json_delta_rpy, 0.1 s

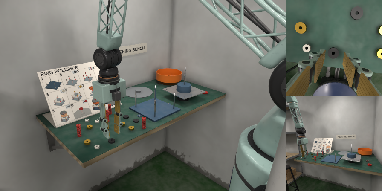R 686 102 62, 0 0 -100, 0 -100 0, 46. Base. Camera -85 608 625, 68 -62 -39, -67 -74 1

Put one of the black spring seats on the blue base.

{"arm": {"position": {"x": 0.1, "y": 0.7, "z": -2.4}}}
